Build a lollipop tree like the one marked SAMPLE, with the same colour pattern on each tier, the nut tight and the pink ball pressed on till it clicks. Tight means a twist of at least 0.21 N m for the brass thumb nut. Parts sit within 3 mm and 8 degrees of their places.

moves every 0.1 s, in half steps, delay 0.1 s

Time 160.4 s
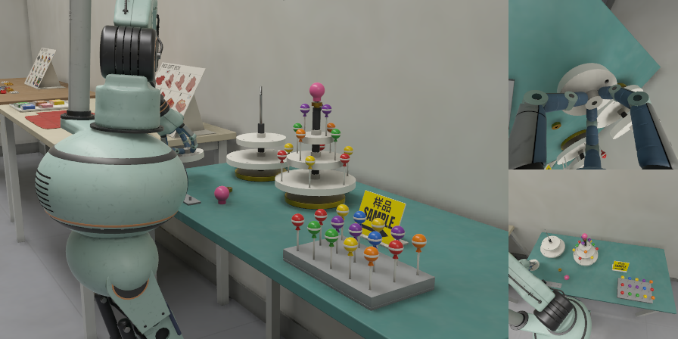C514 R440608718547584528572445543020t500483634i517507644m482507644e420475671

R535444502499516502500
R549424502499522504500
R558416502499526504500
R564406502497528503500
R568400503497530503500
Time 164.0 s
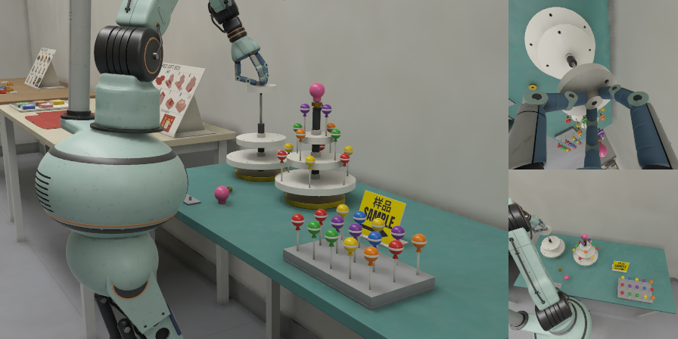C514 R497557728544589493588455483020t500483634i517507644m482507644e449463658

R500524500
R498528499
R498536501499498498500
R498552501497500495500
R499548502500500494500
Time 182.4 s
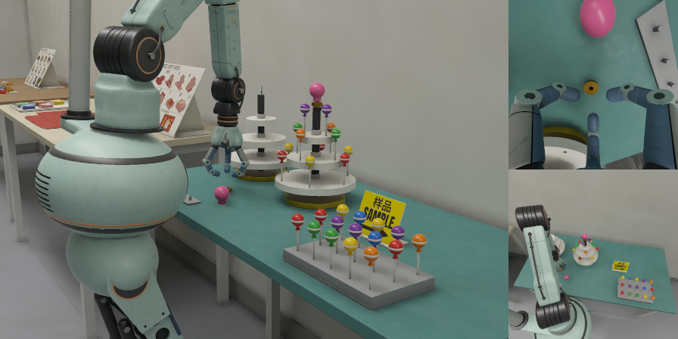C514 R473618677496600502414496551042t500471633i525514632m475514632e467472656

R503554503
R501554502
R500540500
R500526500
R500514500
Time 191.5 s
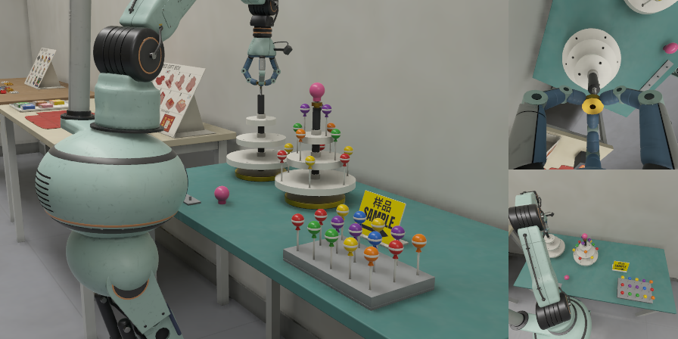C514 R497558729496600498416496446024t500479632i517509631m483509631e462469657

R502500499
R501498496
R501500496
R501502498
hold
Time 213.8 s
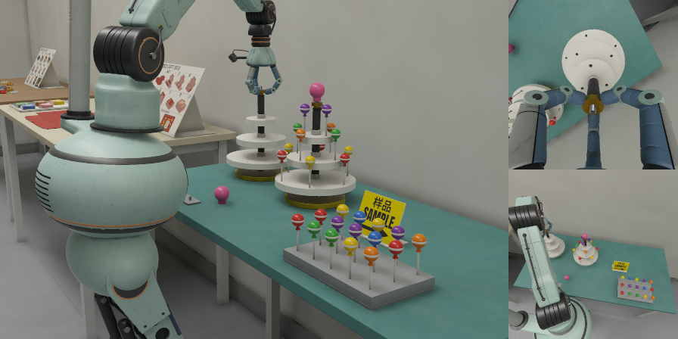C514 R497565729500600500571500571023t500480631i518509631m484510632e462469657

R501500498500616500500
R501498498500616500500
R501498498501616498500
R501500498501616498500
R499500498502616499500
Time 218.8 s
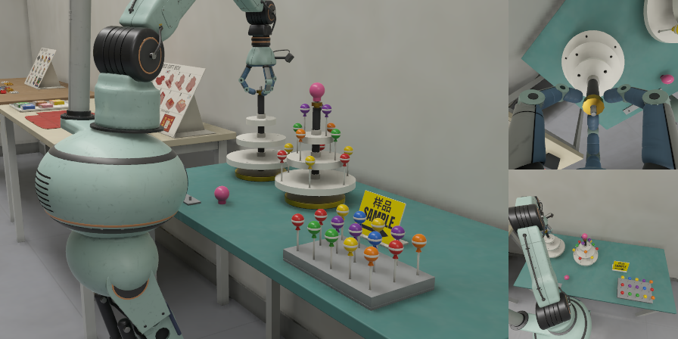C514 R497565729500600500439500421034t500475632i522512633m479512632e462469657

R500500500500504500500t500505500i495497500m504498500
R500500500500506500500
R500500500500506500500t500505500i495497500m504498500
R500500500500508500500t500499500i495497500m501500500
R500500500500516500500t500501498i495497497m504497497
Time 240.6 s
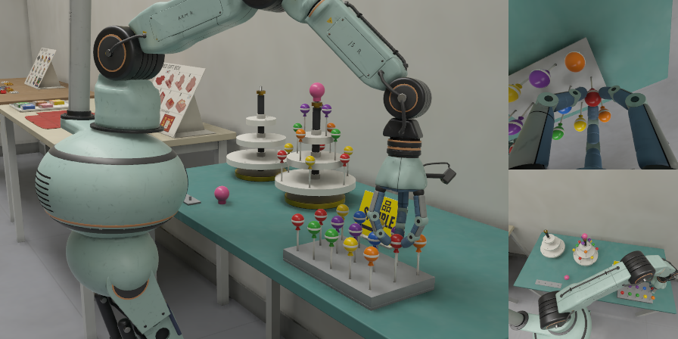C514 R562602511496599488465488407022t500481646i516509646m483509647e503491554

R499418531501494502500
R500414558501492502500
R498426585502488501500
R495440603504484501500
R492454612503480503500
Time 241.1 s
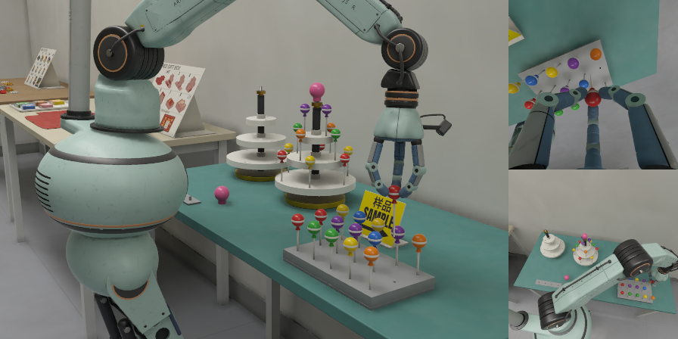C514 R561581523497599489472488405022t500481646i516509646m483509647e497474563

R488466618503476503500
R483474620506474502500
R481480622506474502500
R475484622506474502500
R469486620504474501500
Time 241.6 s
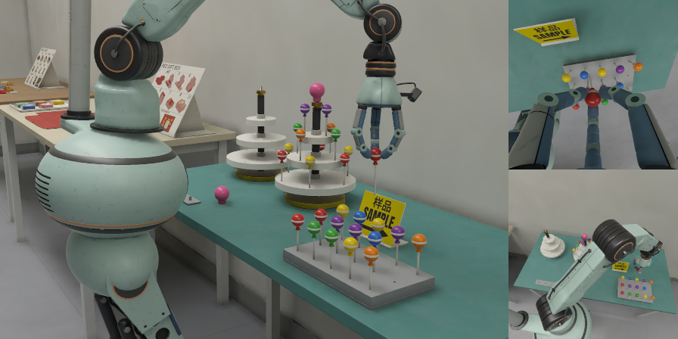C514 R557572555498600491494491401022t500481646i516509646m483509647e490460580

R464486610504476501500
R460486601504478501500
R460488586504480501500
R466492567503484503500
R481496538
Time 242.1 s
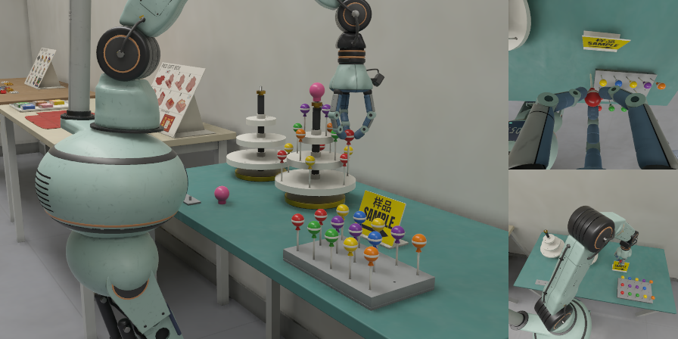C514 R546568584500600493516493402022t500481646i516509646m483509647e481451594

R495500511502498501500
hold
R501500498
R498498506502498501500
R483496528502492501500
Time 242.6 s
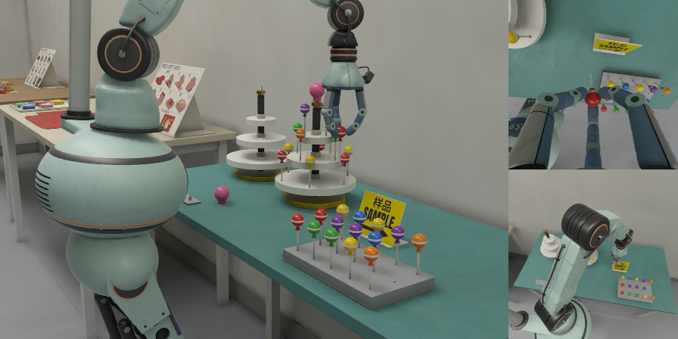C514 R544568589499600494520494402022t500481646i516509646m483509647e479450596

R465492554500486500500
R451488575500482500500
R441484589502478501500
R434482597502476501500
R431482601502474501500
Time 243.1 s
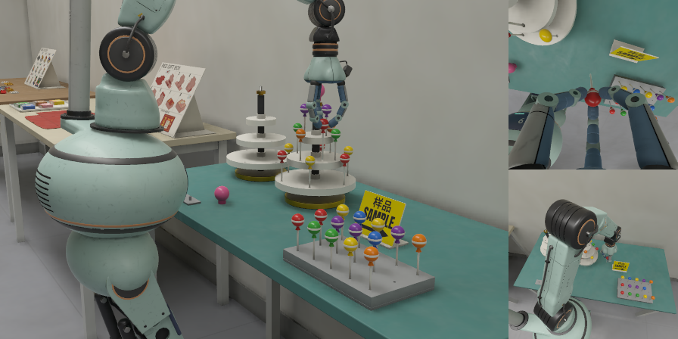C514 R533565605500600494533495406022t500481646i516509646m483509647e470445602

R432482603502474501500
R435480608502474501500
R442478612502474501500
R452478615502474501500
R463480618502474501500
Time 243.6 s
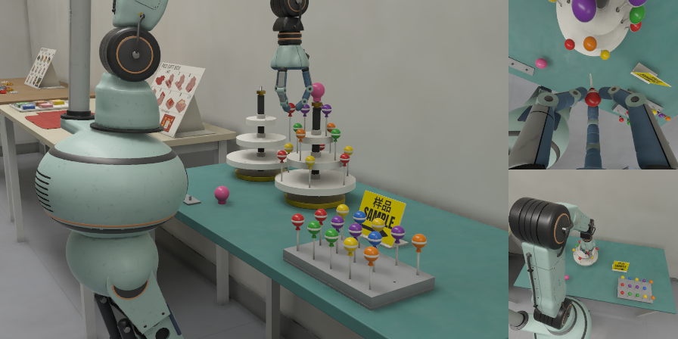C514 R515560633502600495555494417022t500481646i516509646m483509647e456439609

R472478623502474501500
R482480624502474501500
R489482628502474499500
R498484627501476498500
R505486626500474500500
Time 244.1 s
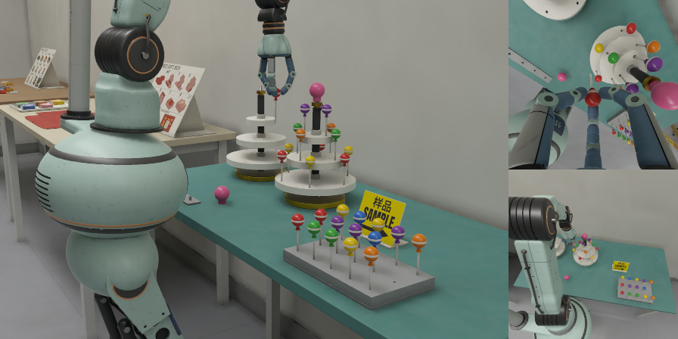C514 R508554667505600496574494433022t500481646i516509646m483509647e455442620

R508492628500474500500
R511496626501474498500
R513500627501474498500
R515506625501476498500
R518514624501476498500
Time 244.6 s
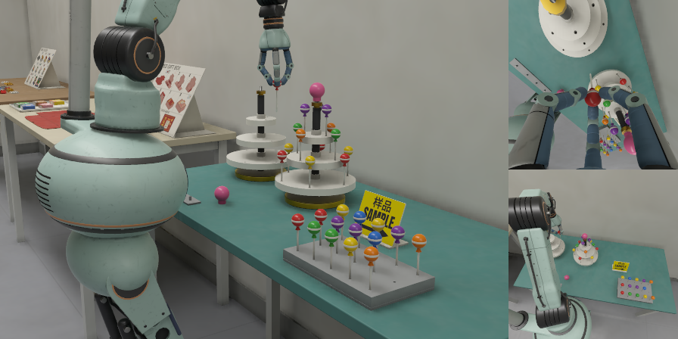C514 R509552701507600495588492454022t500481646i516509646m483509647e461454640

R518522624499476498500
R515536619499478498500
R510550614501480498500
R506570600501482496500
R501586582501486496500
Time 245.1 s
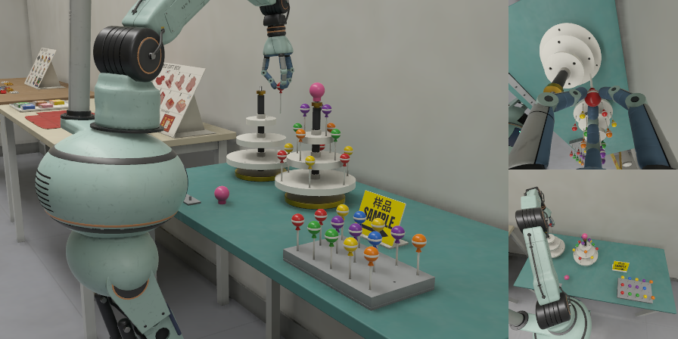C514 R513559735508600495596491474022t500481646i516509646m483509647e467481663

R494592555501490498500
R492590529
R492574512502498499500
R493558504
R496532501500498500500
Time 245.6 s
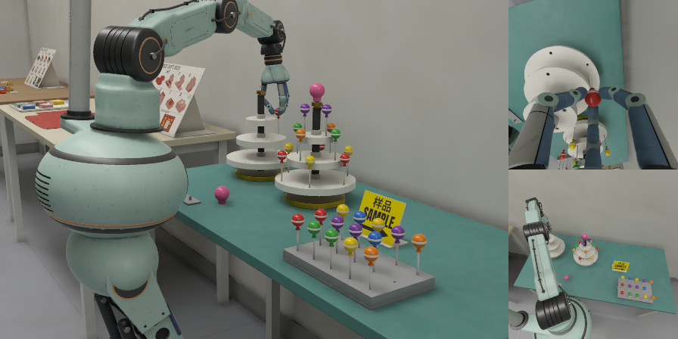C514 R511582748510599496598489481022t500481646i516509646m483509647e468505674

hold
hold
hold
R494510505
R490518512
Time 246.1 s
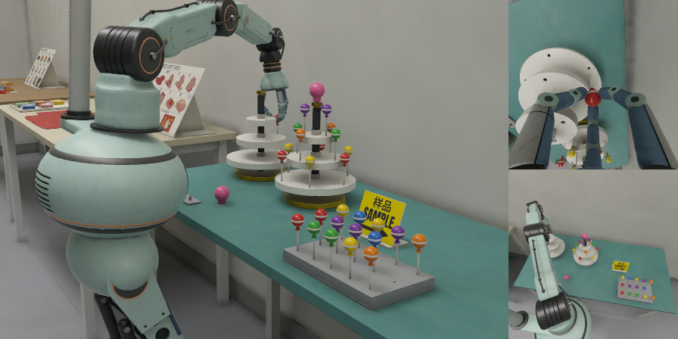C514 R511586748510599496598489482022t500481646i516509646m483509647e467507675

R493518510
R499512504t500508496i491494495m511495494
R502506501
hold
hold
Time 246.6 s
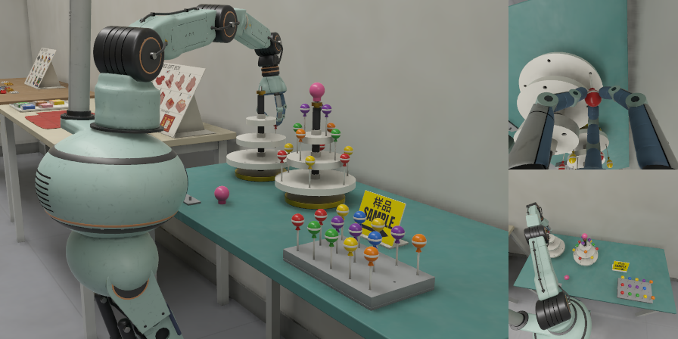C514 R509590750510599496598489482022t500481646i516509646m484510646e467511676

hold
R502502501
R504504501i489494495m510493495
R504506501
R504506499
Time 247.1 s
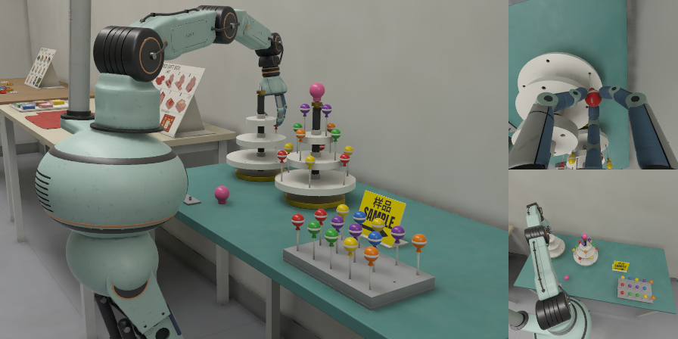C514 R510590750510599496598489482022t500481646i517509646m484510646e467512676

R502506499
R501506498
R501506498
R501504498
R500506500i488495495m510493495
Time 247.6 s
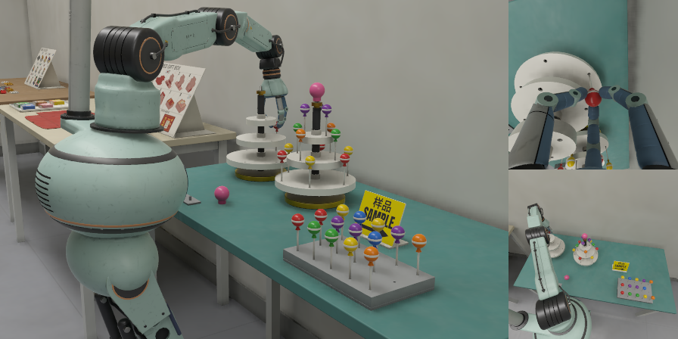C514 R510592750510599496598489482022t500481646i517509646m484510646e467513676

R500508500
R500512500
R499512502
R499508502
hold
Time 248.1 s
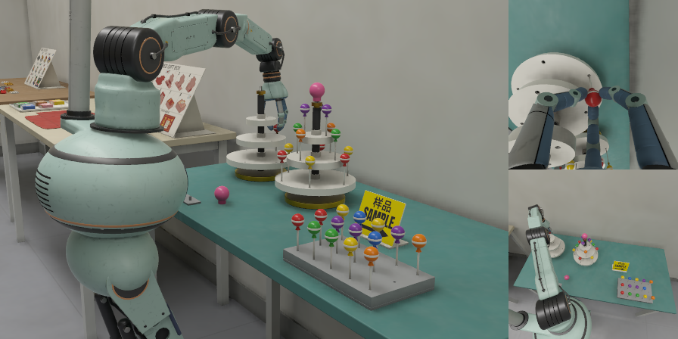C514 R510594750510599496598489482022t500482646i516509647m484509646e468515676

hold
Rt500504499i495497498m505497498
Rt500501500i499500500m501500500
Rt500498500i502501500m498501500
Rt500496500i503502500m497502500
Ri503502499m497502499
Ri504502500
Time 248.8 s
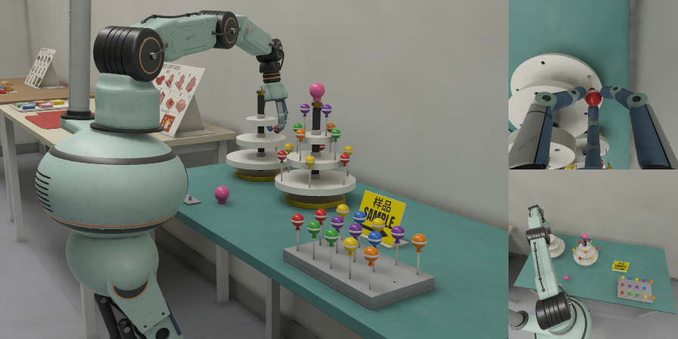C514 R510595750510599496598489482028t500478646i518511647m481511647e467515676

Rt500498500m498501500
R500496500t500494500i506503500m495503500
R498478499t500493501i506503500m494503501
R498456501
R498432499500502500500t500497500
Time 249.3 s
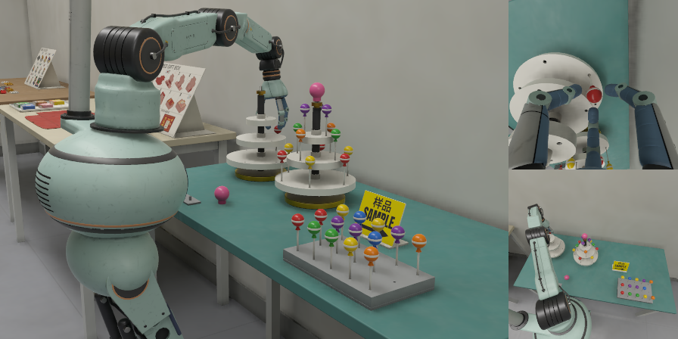C514 R510591750510599496598489482042t500471647i525515647m475514647e467514676

R500418494502504501500
R507406475506508502500
R516404453507514504500
R523418421508520507500
R526442397510522507500
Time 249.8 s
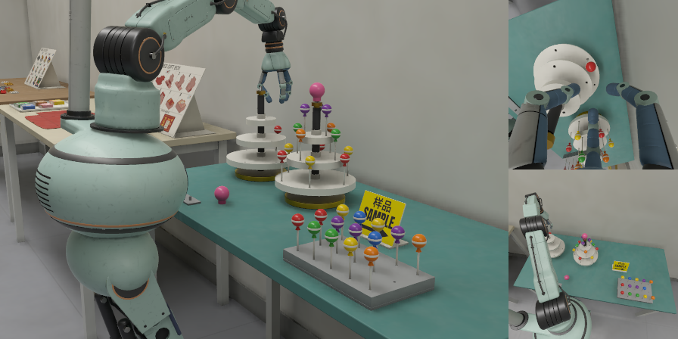C514 R512568743508600500596492474046t500469647i527515647m474515647e468492669

R518464382510524509500
R509480376507524510500
R498490372507522510500
R487494373505522510500
R476496374505520510500
